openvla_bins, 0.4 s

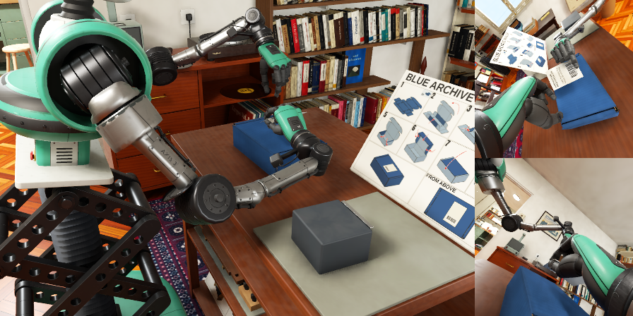R 85 -103 1153, -40 -4 92, -18 -98 -12, 0, tips 16 46 123, 16 56 125, 6 45 63, -10 43 56, -22 41 51. L 104 -203 1253, 1 89 45, -58 -36 73, 17, tips 15 -24 124, 15 -69 125, 6 -44 74, -10 -40 66, -21 -39 60. Base. Camera 1298, -2 -89 -46

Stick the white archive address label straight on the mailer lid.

127 143 135 127 122 124 0 128 128 128 128 128 128 128 128 128 128 128 128 128 128 128 157 151 92 129 124 124 45 128 128 128 128 128 128 128 128 128 128 128 128 128 128 128 128 128 128
